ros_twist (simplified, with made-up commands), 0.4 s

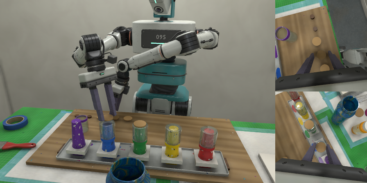R 602 -122 200, 13 23 -96, 87 -50 0, 44. L 315 -206 61, 0 -26 -97, -100 -1 0, 63. Base. Camera 1232 147 562, -90 -22 -37, -24 97 0

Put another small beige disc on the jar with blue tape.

right_twist: {linear: {x: 0.000, y: -0.002, z: -0.031}, angular: {x: 0.00, y: 0.00, z: 0.00}}
right_gripper: {position: 0.041}
left_twist: {linear: {x: 0.001, y: 0.001, z: -0.047}, angular: {x: 0.00, y: 0.00, z: 0.00}}
left_gripper: {position: 0.062}
cmd_vel: {linear: {x: 0.000, y: 0.000}, angular: {z: 0.000}}
